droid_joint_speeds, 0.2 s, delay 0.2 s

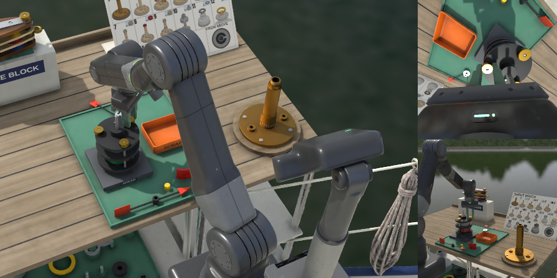R joints -12 43 81 0 56 153, 594 42 164, 0 0 -100, -62 78 0, 23. Torso joints 522. Base. Camera -602 515 1580, 56 -34 -76, -46 -89 6

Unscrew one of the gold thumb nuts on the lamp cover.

[0.00, 0.00, 0.00, 0.01, 0.00, -2.26, 1.00, 0.000, 0.000, 0.000, 0.00]
